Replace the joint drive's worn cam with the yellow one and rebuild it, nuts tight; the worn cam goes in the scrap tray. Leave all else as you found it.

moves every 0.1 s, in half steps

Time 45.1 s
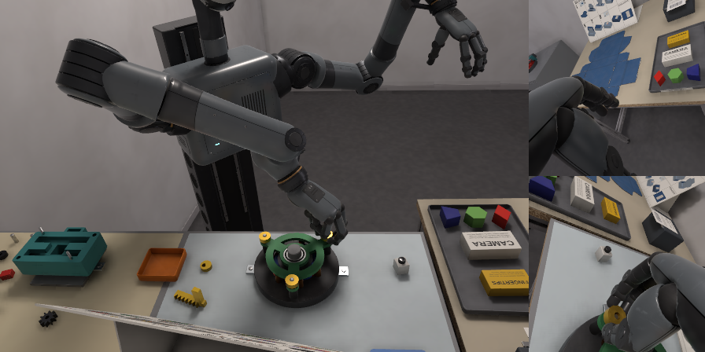C536 R517649395500600500582500443018t516530623i525564624m506565624r486543556e428548391 L609599486499600500446499584096t517513622i529394623m506393625r482393621e568625545

R500498503t503515496i499492498m500491497
R500498503t502512496i499494498m500493497
Rt502510497
Rt502509498m500494498
R500492503t502510498m500493498
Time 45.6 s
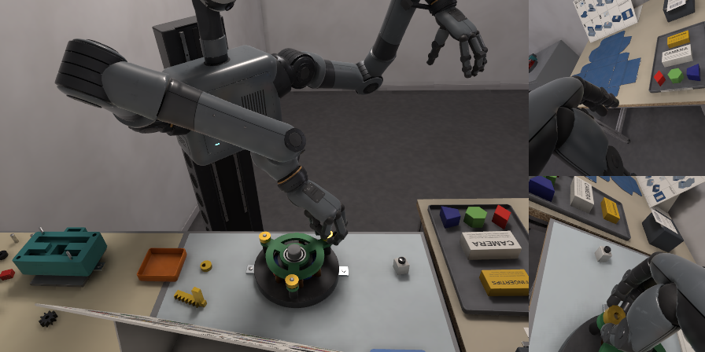C536 R517649394500600500582500443019t517529623i525565624m506564624r486543556e428548391 L609599486499600500446499584096t517513622i529394623m506393625r482393621e568625545

R500482503t502513497i499493498m500492497
R500476503
R500474503t502512496m500493497
R499482501t502511497i499494499m500494498
R500492500t501508498i500496499m500496499
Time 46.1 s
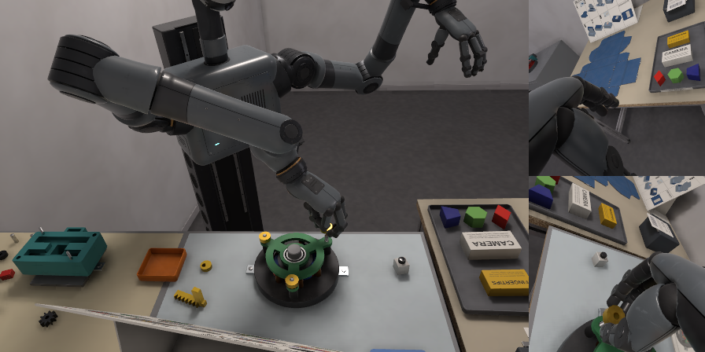C536 R517644395500600500582500443018t518529623i525565624m506564624r486543556e425546391 L609598486499600500446499584096t517513622i529394623m506393625r482393621e568625545

Rt500507499
hold
Rt500507498
Rt501506498i500497499m500497499
hold
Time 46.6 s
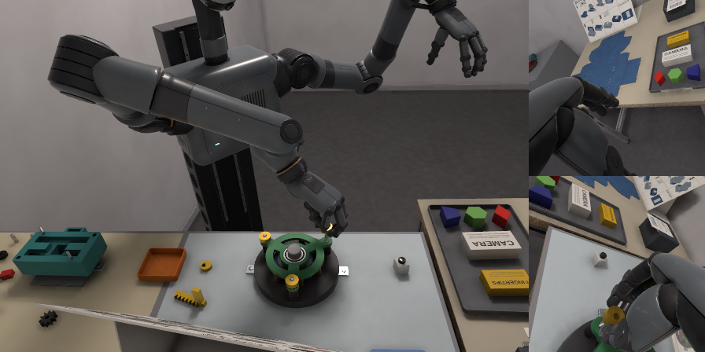C536 R517644395500600500582500443019t517528623i525565624m506564624r486543556e425546391 L609598486499600500446499584096t517513622i529394623m506393625r482393621e568625545

R500500497r500500501
Rt501509498i500496499m500496498
R499500499t501511498i500495499m500495498
Rt501512497i500494499m500494498
Rr500500499
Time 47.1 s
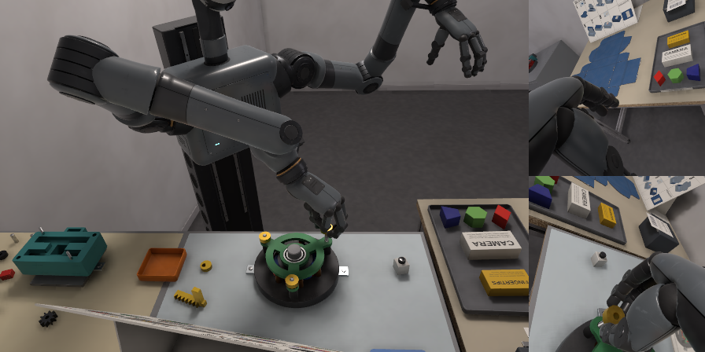C536 R517644394500600500582500443019t518529623i525565625m506564624r486543557e425546391 L609599486499600500446499584096t517513622i529394623m506393625r482393621e568625545

R497498500500508500500t500508498i500495499m500496499
R492490494500530500500t500506499i500496499m500497499
R482484487500554500500t500505499i500497499
R461490473501576501500e519476521
R444498460501594501500t500506498e520480519
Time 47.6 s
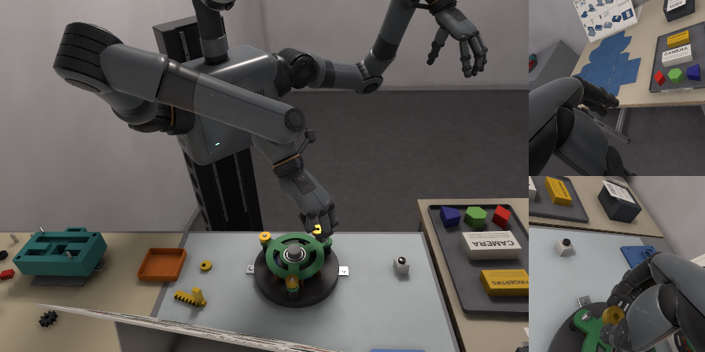C536 R511642390500600500548500412019t517528624i525565624m506564625r486543556e427543394 L609598486499600500446499584096t517513622i529394623m506393625r482393621e568625545

R435500451500602500500t500507498e521488514
R433500448500604500500t500506498e521496508
R433502448501604501500e520502501
R431502449501604501500e516510494
R433502451501604501500e510516488
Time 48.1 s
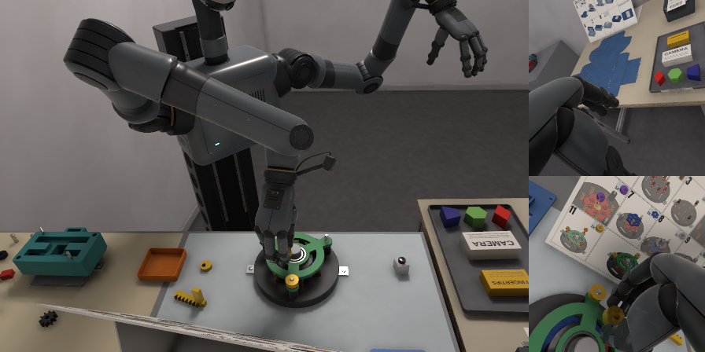C536 R493642376501600500456500410019t517528623i525565624m506564625r486543556e431542395 L609599486499600500446499584096t517513622i529394623m506393625r482393621e568625545

R431502449501604501500
R431502446501604501500t500505499r500500501e489540467
R433502448503604500500
R431506449503606500500
R438520454501598501500
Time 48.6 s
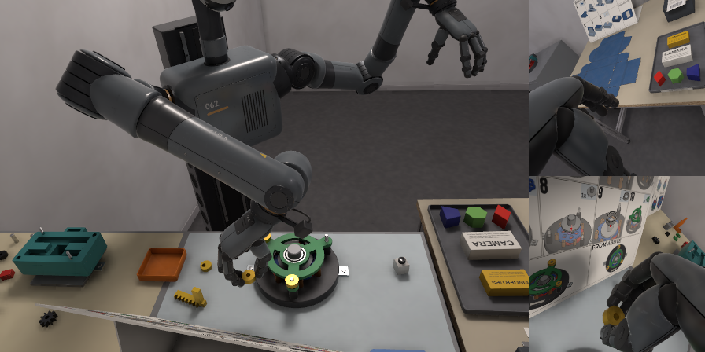C536 R476643362500600500401500486020t517528623i525565624m506564625r486543557e428551388 L609598486499600500446499584096t517513622i529394623m506393625r482393621e568625545

R457552469501574501500t501505499e486560464
R477576484500550500500
R490582493500530500500
R499570496500516500500
R500554500e506538486
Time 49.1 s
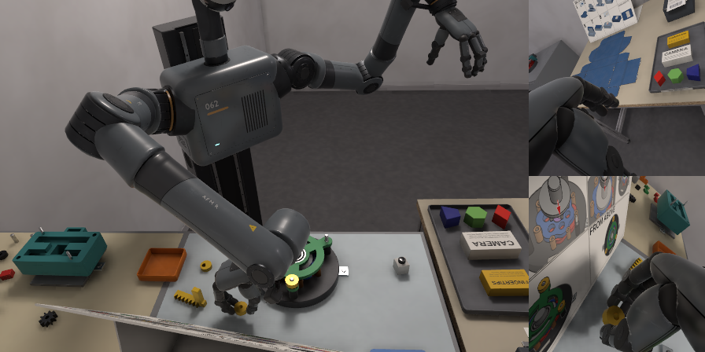C536 R471661359499600500402499522020t518528623i525565624m506564624r486543557e429566381 L609599486499600500446499584096t517513622i529394623m506393625r482393621e568625545

R499538501e496532487
R499520501i500498499m500498499r500499501e496518493
Rt500503499r500499502
Rt500504499
hold
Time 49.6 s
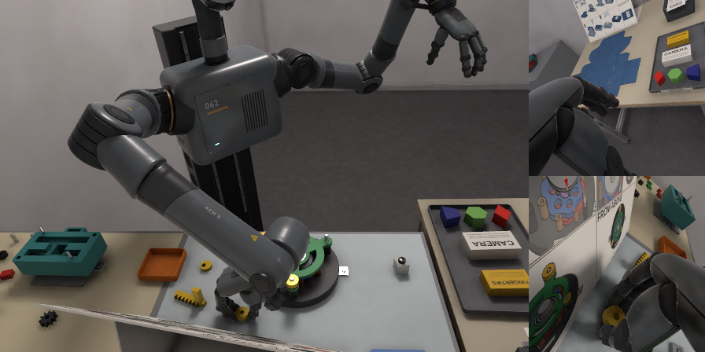C536 R471665359500600500402500522020t517528623i525565624m506564624r487542559e429570379 L609599486499600500446499584096t517513622i529394623m506393625r482393621e568625545

Rt500502500i500499500m500499500
R500500500t500501500i500499500m500499500
R500498500t500499500i500501500m500501500r500500499
Rt500499500i500502500m500502500
Rt500498500i500503500m500503500
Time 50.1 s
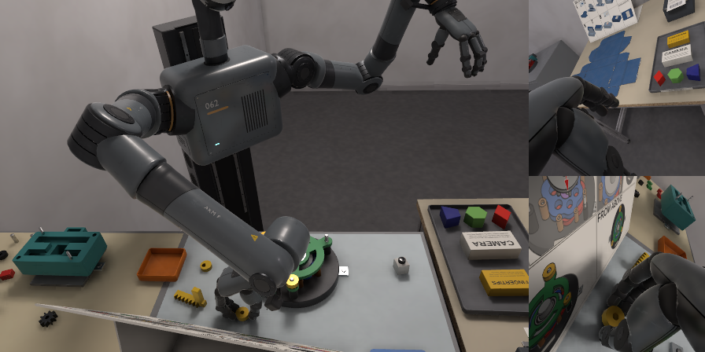C536 R471665359500600500402500522023t517526623i525566624m506565624r487542558e428570379 L609599486499600500446499584096t517513622i529394623m506393625r482393621e568625545

Rt500497500i500503500m500503500
R500496500t500495500i500505500m500507500r500499502
R500482500r500499505
R500472500i500503500r500499506
R500480500r500499506
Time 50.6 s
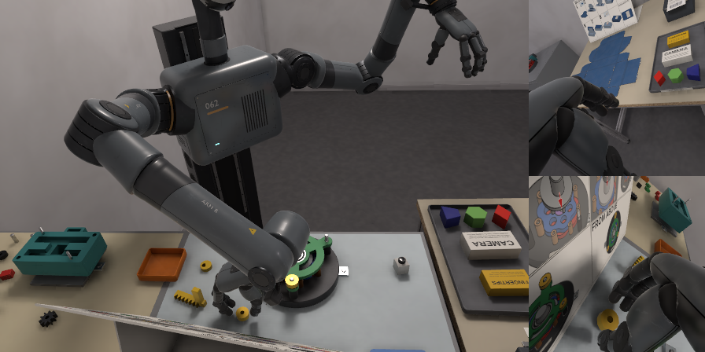C536 R471661359500600500402500522034t517521623i526572624m506573624r487541563e428568380 L609598486499600500446499584096t517513622i529394623m506393625r482393621e568625545

Ri500501500
hold
Rr500500501
R499492501500504500500t500497500i500503500m500502500
R499464501500514500500
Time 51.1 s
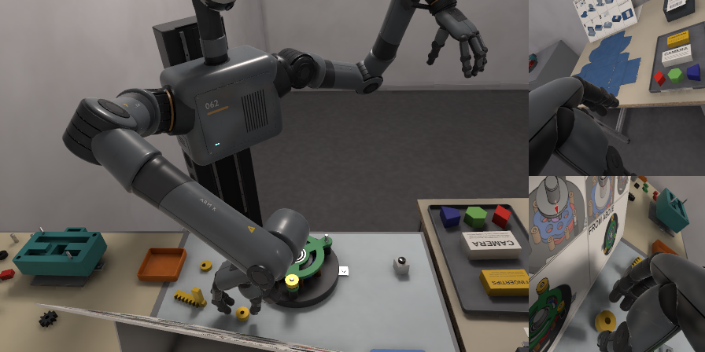C536 R471659359500600500403500524037t517520623i526574624m506574624r487540566e427568380 L609599486499600500446499584096t517513622i529394623m506393625r482393621e568625545

R501436501500532500500m500502500
R507420507501558499500
R511424515501580499500
R518450522501596499500e476498500
R524478526501608499500e470504497
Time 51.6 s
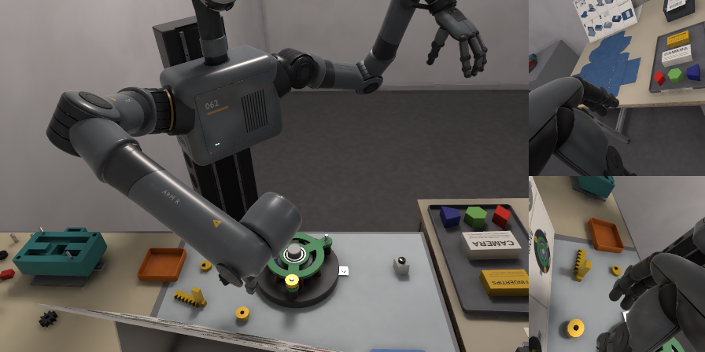C536 R475642363500600499439501579040t517518623i526575624m506575624r487540566e421565381 L609599486499600500446499584096t517513622i529394623m506393625r482393621e568625545

R529494525501612499500e460506498
R532498525503612497500e449504501
R536500518503612497500e442502505
R542500510503612497500e440498509
R548500502503614497500e440502512
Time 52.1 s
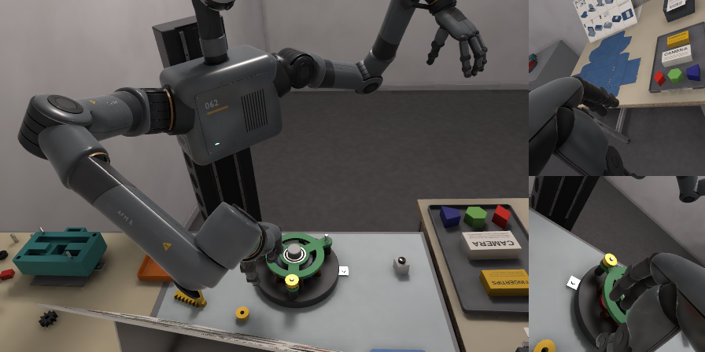C536 R484642368499600500537501593040t517518623i526575624m506575624r487540566e409565381 L609598486499600500446499584096t517513622i529394623m506393625r482393621e568625545

R552498498502614496500e441504513
R557498494500612497500
R551500493500610497500
R536512494502604496500e465490516
R520524498500586494500e474496510
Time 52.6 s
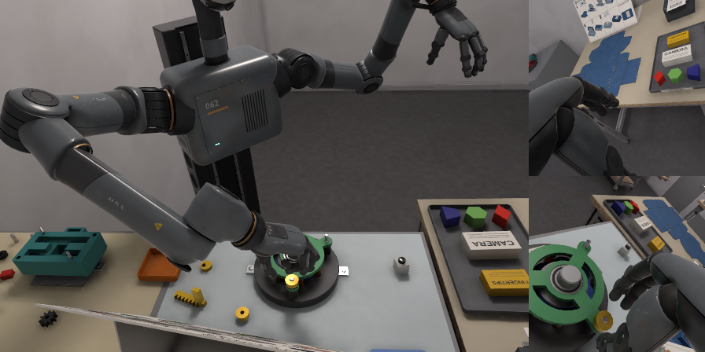C536 R497643367499600501598501519040t517518623i526575624m506575624r487540566e398563385 L609599486499600500446499584096t517513622i529394623m506393625r482393621e568625545

R508536500499550496500e491502502
R503538500499518499500
R500526500499504499500
hold
hold
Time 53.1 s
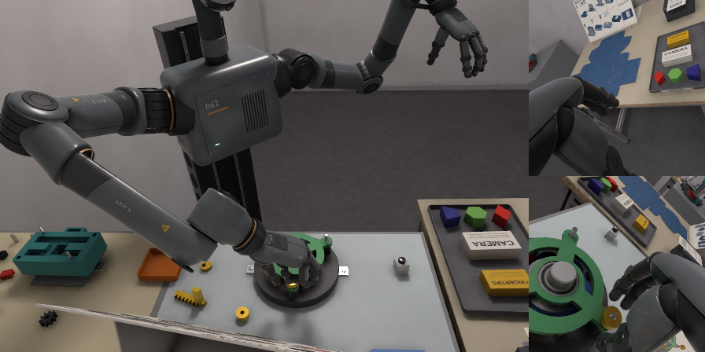C536 R498649367500600500600500504040t517518623i526575624m506575624r487540566e397564385 L609599486499600500446499584096t517513622i529394623m506393625r482393621e568625545

R499500501500500500500
hold
Rt500504500i500497500m500496500
R501502499500498500500t500510500i499492500m500491500
R501502501500496500500t500512500i499489500m500488500
R501502501500494500500i499491500m500495500
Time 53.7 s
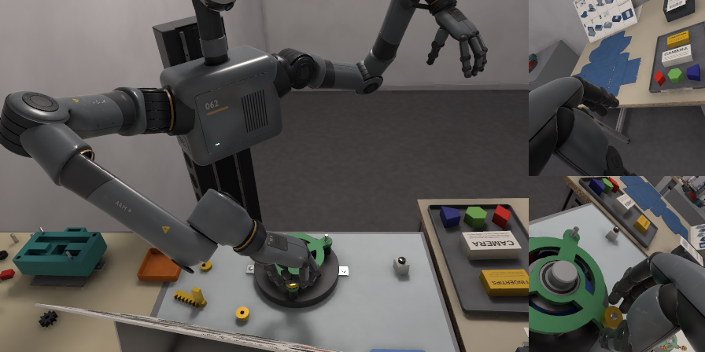C536 R498650367500600500600500505025t517526623i525568624m506567625r487540566e397564385 L609599486499600500446499584096t517513622i529394623m506393625r482393621e568625545

R501502501500492500500t500503500i500496500m500496500
R500502500500484500500t500501499i500500499m500498499
R500504500499472501500t502518494i499492498m500490496r500500498
R501504501499454501500t504532487i499485495m500484493r500500497
R501502501500436503500t505539481i498481493m500481491
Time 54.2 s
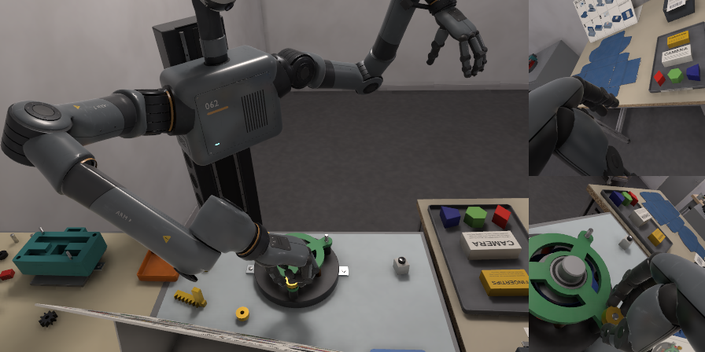C536 R498650367500600499596500528018t518530623i525564624m506563624r487540565e398568382 L609598486499600500446499584096t517513622i529394623m506393625r482393621e568625545

R501502501501414501500t504538482r500500497
R503502503500396500500t504537483r500500497
R503502503499390501500t503534484i499483494m500483492r500500497e586526478
R503502506497390503500t503531486i499485495m500485493r500500497
R503502506498390504500t503528489i499488496m500487495
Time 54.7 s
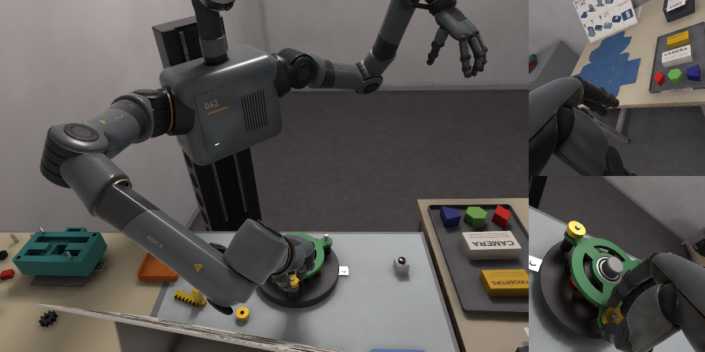C536 R497650367501600499536500593017t517529623i525563624m506562624r487540560e416577377 L609598486499600500446499584096t517513622i529394623m506393625r482393621e568625545

R503504506500390503500t502525491i499490497m500489496r500501497
R503504506497390503500t502523492i499491497m500491496e597506508
R502504509497390503500t502521493i499492498m500492497
R502502509497390503500t501520493i499493498m500493497r500501499
R502502509497390503500t501521493
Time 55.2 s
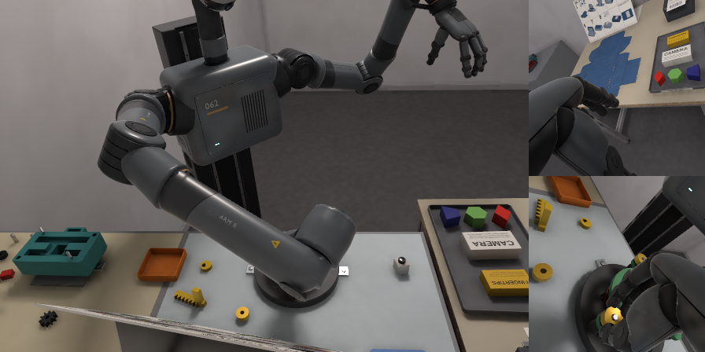C536 R498650367501600500440501580018t518528623i525563624m506561623r487541557e439578379 L609599486499600500446499584096t517513622i529394623m506393625r482393621e568625545

R502504509497388503500t500524492i499492498m500493498r500501499
R502502509497388503500t500526491i499490497m500492497r500501499e533462521
R502502509497388503500t500527491e516454520
R502504509497390503500t499525491e501454516
R501502507499390501500
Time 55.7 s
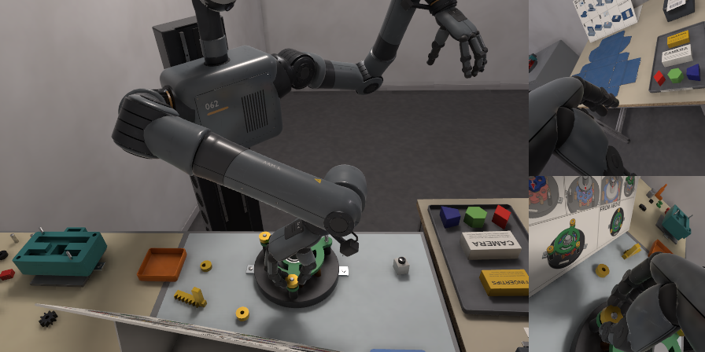C536 R498650366501600500400501501017t519530623i525565624m506562624r486543556e445568384 L609599486499600500446499584096t517513622i529394623m506393625r482393621e568625545

R500502508499388501500t499523492
R500502508497388500500
R500502508497388500500
R500502506500390500500t499521493i499486496m500489496e436464505
R500502506500390500500
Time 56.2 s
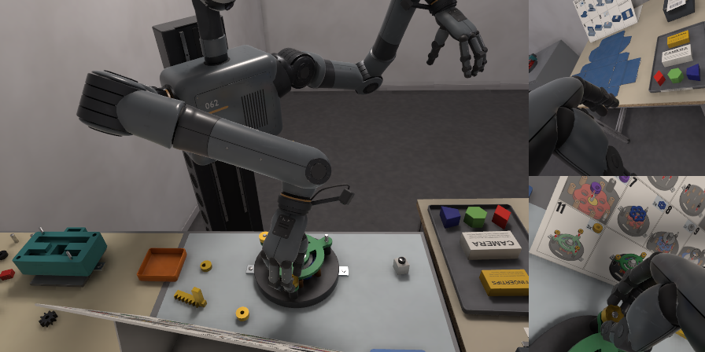C536 R498650367500600500456500410017t518531623i525566625m506564624r486543556e432557385 L609599486499600500446499584096t517513622i529394623m506393625r482393621e568625545

R500502506499390499500
R500502506499390499500t500519493i499487496
R500502506500390500500t500518494i499488497e401504505
R498502504500394500500t501517494i499489497m500488496
R498502504499408499500
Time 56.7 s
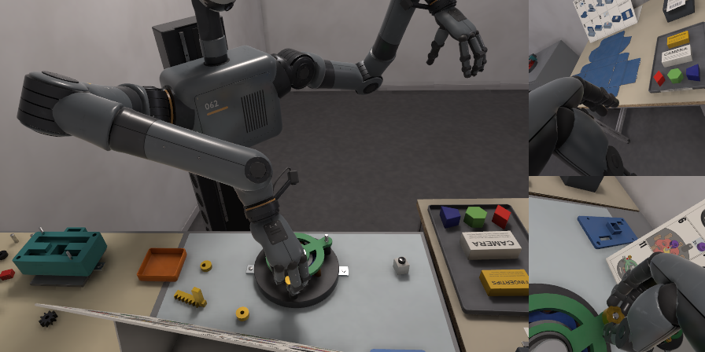C536 R498650367499600500553500415017t515531623i525565625m506565625r486543556e408557385 L609598486499600500446499584096t517513622i529394623m506393625r482393621e568625545

R498502504500422497500i499490497m500489496
R500502503501436499500t502517495e460520501
R501502501500462497500
R501502501500486497500t503518494m500488495
hold
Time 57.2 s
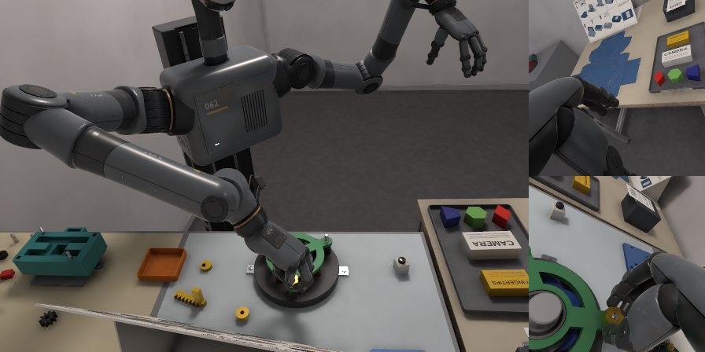C536 R498650367500600499585500448018t515530623i525564624m506564625r486543556e398561386 L609598486499600500446499584096t517513622i529394623m506393625r482393621e568625545

hold
R501500504t502513496i500493498m500493497
R501500504501502499500t500504499i500498499m500498499
R501500504501506499500t500499500i500501500m500501500
R501500504500510500500t500499500i500502500m500501500
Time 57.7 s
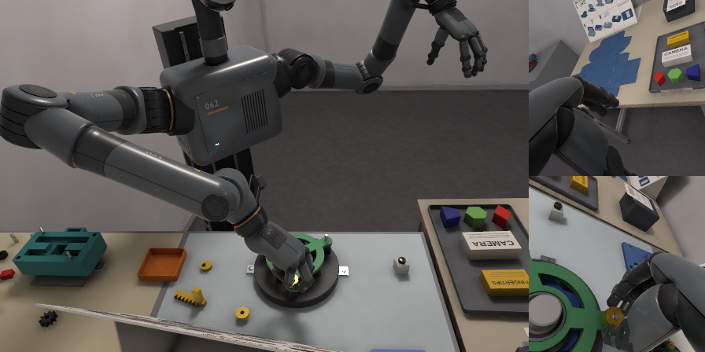C536 R498650367500600500584500445021t515528623i525566624m506566625r486543556e398561386 L609598486499600500446499584096t517513622i529394623m506393625r482393621e568625545

R501500504500520500500t500498500i500502500m500502500
R501502504503536500500t500498500i500502500m500502500
R501500504503562500500t501494500i501506500m500506500r500499502e534492493
R500500503501588499500t501494500i501506500m500507499r500499505
R501500501500602500500m500506499r500500506
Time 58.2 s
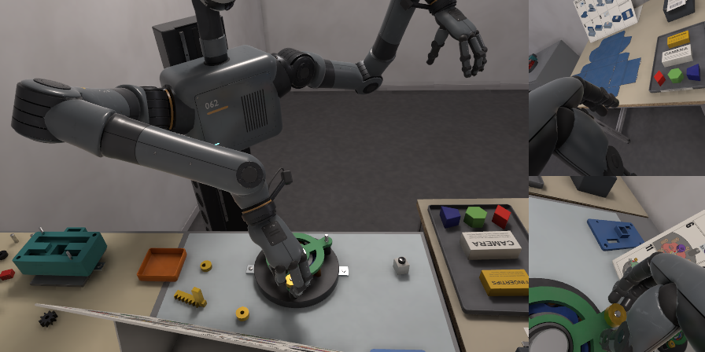C536 R497650367500600501543501410034t516522623i526572624m506573624r487542559e406559385 L609598486499600500446499584096t517513622i529394623m506393625r482393621e568625545

R503498500500606500500m500502499r500499505
R503500500500606500500m500499500r500499505
R503500500500606500500r500499504e599504501
R500500500500608500500r500499503
R500498500500608500500e583518505
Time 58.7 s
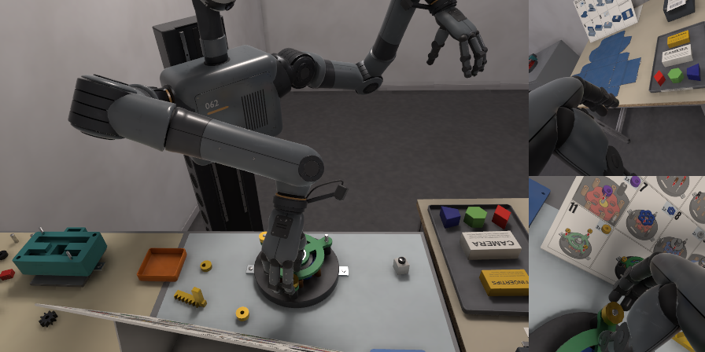C536 R498650367500600501449501414035t516521623i526573624m506573624r487540566e430559384 L609599486499600500446499584096t517513622i529394623m506393625r482393621e568625545

R500500500500606500500
R501500499500606500500
R500502500500606500500e545538499
R500500500500606500500
R500500497501604499500
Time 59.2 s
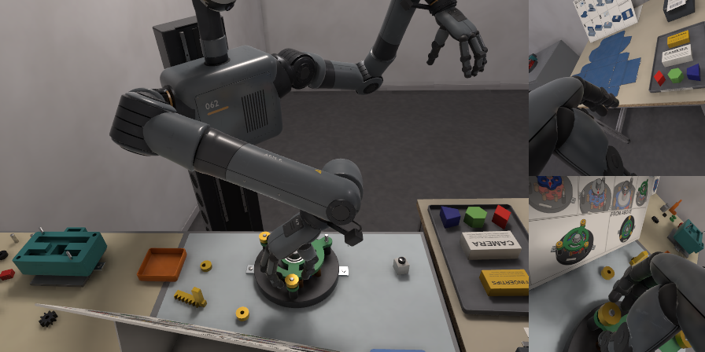C536 R498650368500600500400500496035t516521623i526573624m506573624r487540566e444568384 L609599486499600500446499584096t517513622i529394623m506393625r482393621e568625545

R499500499501604499500
R497502497501606499500
R499502499501604499500
R499500499501604499500e465524483
R499500499501604499500
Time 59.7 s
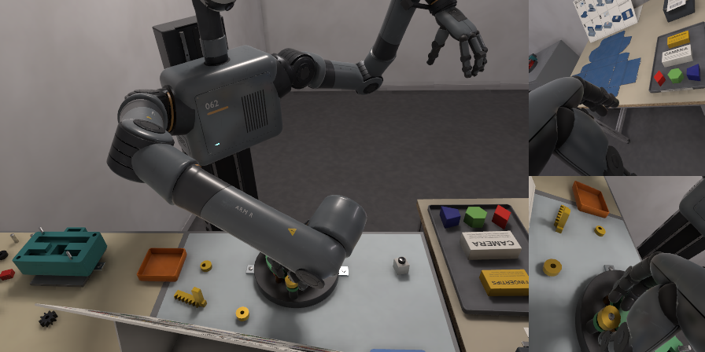C536 R498650368500600500441500580035t516521623i526573624m506573624r487540566e441578380 L609598486499600500446499584096t517513622i529394623m506393625r482393621e568625545

R497500497501606499500
R497500497500606497500
R497500497502604496500
R497500500502606496500
R499498499500606497500
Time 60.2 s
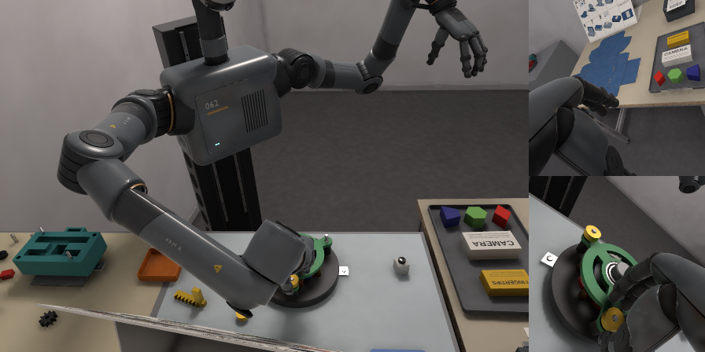C536 R498650367499600500535501594035t516521623i526573624m506573624r487540566e420579376 L609599486499600500446499584096t517513622i529394623m506393625r482393621e568625545

R499498499500604497500
R499498501500604497500
R499498501500606497500e418466527
R499498501499604496500
R500496500499600496500
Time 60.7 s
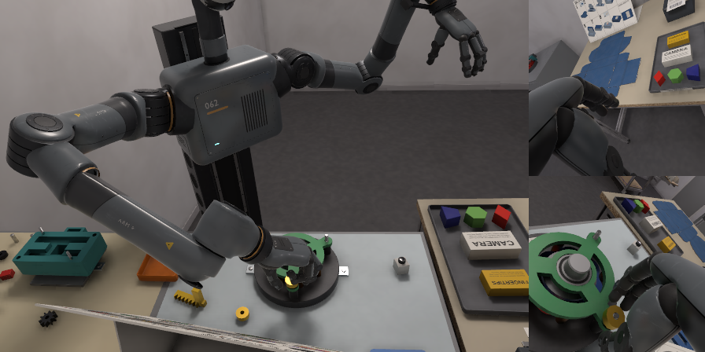C536 R498650367499600500597501524035t516521623i526573624m506573624r487540566e398572381 L609598486499600500446499584096t517513622i529394623m506393625r482393621e568625545

R501496501500564494500
R503496503499524496500
hold
hold
R499502501t501501500i500499500m500499500
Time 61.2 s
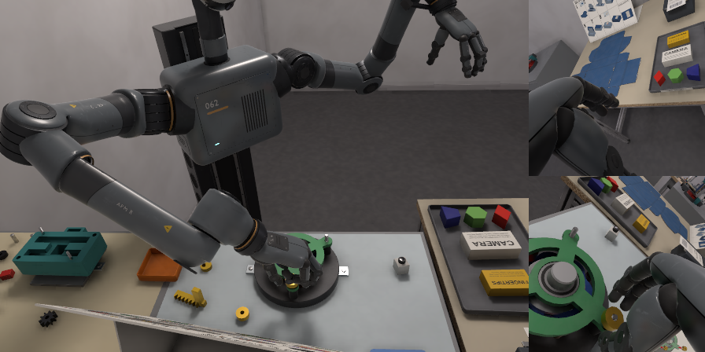C536 R498650367500600500600500504035t516521623i526573624m506573624r487540566e396567384 L609599486499600500446499584096t517513622i529394623m506393625r482393621e568625545

R499502501500498500500t501507500i499493500m500493500
R499502501500494500500t501501500i500498500m500498500
R500502500500490500500t501510498i500496499m500496499r500500499
R500502500500480500500t500500501i500499500m500499500r500500501
R500500500499464501500t500502501i500497501m500496501r500500501
